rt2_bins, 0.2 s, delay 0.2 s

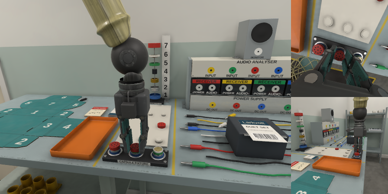R 409 -536 50, -1 -1 -100, -45 -89 1, 28. Base. Camera 5 -450 316, 91 -27 -31, -29 -96 -3

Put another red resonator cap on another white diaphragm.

0 128 128 128 128 128 128 179 128 128 128
